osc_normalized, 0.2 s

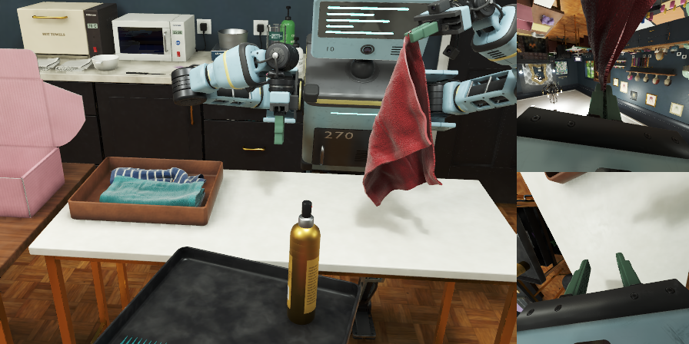R 458 -227 992, 27 0 -96, -96 1 -27, 45. L 566 55 1280, 64 -73 -22, 77 61 21, 3. Base. Camera 1688 -160 1477, -90 -9 -43, -10 99 1

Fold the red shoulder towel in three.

[0.000, 0.000, 0.000, 0.000, 0.000, 0.000, 0.19, -0.021, -0.026, 0.004, 0.152, -0.098, -0.120, 0.94, 0.000, 0.000, 0.000]
